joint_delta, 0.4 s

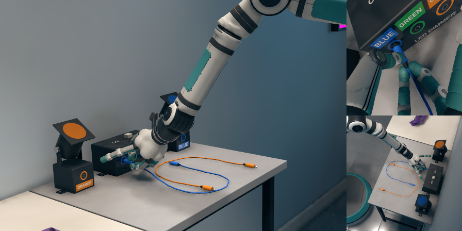R joints -13 67 81 61 -27 143, 814 70 899, 72 -24 -65, -61 21 -76, 10, tips 0 -13 146, 104 -34 137, 9 12 147, -7 10 146, -104 -34 136. Torso joints 817. Base. Camera 81 1408 1399, 40 -89 -23, -92 -40 -3

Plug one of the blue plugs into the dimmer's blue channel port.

R507505475527512464490t500509495i492503505m495494496r505494496l507502505 B500500500
